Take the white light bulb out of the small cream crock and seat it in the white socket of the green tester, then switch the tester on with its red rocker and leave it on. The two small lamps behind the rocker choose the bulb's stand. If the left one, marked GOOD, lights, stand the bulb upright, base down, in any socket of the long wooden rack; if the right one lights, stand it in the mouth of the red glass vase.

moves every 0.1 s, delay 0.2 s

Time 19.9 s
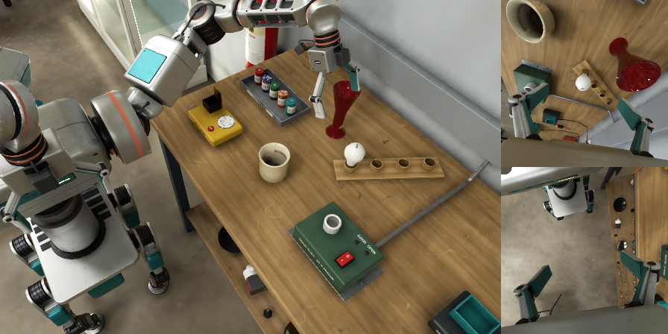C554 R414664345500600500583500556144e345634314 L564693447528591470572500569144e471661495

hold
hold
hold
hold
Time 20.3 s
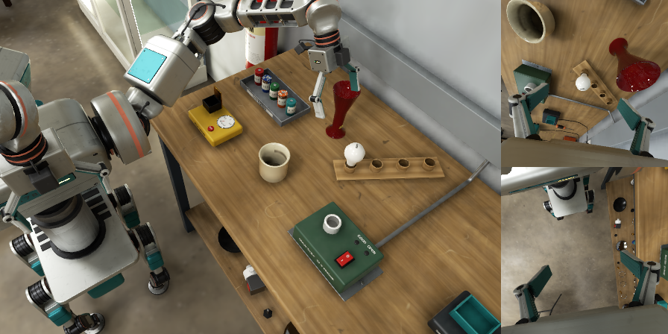C554 R414664345500600500583500556144e345634314 L564693447528591470572500569144e471661495

hold
hold
hold
hold
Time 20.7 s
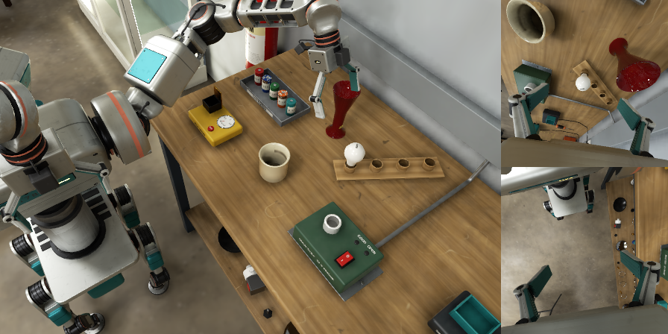C554 R414664345500600500583500556144e345634314 L564693447528591471572500569144e471661495

done
